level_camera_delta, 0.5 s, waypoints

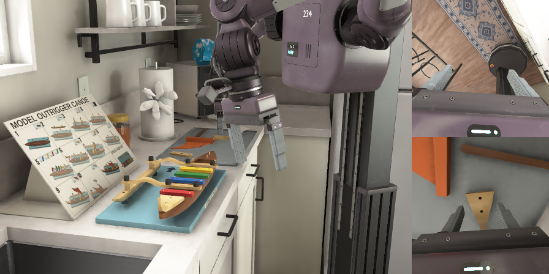R 58 443 1860, 0 100 0, -1 0 100, 64. L 100 253 823, 21 98 -5, -52 16 84, 110. Base. Camera 487, 0 25 97, 100 0 0

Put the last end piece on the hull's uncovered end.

R500525500500499501500 B500500500
